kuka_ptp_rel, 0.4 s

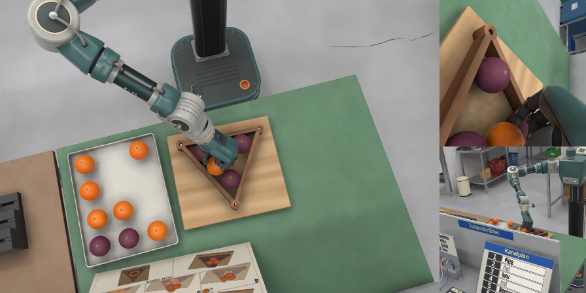R joints 90 47 -114 97 71 -32 -17, 599 -141 70, 33 -26 -91, 35 93 -14, 30, tips 16 15 124, 15 75 125, 7 45 63, -10 43 56, -22 41 51. Torso joints 765. Base. Camera 813 -193 1100, -24 6 -97, 25 97 0

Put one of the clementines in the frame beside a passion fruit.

PTP_REL {A1 -0.32, A2 -0.14, A3 0.03, A4 -0.27, A5 -0.19, A6 0.20, A7 0.02}
GRIP(14.7)
SET_index({index_x 0.1, index_y 1.2, index_z 0.2})
SET_middle({middle_x 0.0, middle_y 0.0, middle_z 1.1})
SET_ring({ring_x 0.2, ring_y 0.2, ring_z 1.1})
SET_little({little_x -0.4, little_y 0.0, little_z 1.1})
